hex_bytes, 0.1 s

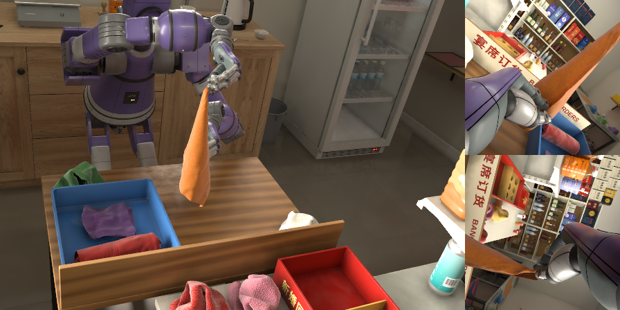R 26 501 1135, -50 38 -78, 84 0 -54, 0, tips 14 43 124, 21 51 126, 4 48 125, -13 47 122. L -7 730 1187, -65 23 -72, -74 0 67, 0, tips 16 -42 125, 23 -53 126, 4 -47 125, -12 -47 121. Base. Camera 927, 8 52 85, 99 -16 0

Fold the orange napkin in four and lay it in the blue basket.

80B7F780F84687C824FFF8008008008008008008008008008008008007FB7E578E7CA7B8813FFF800800800800800800800800800800800800800800800
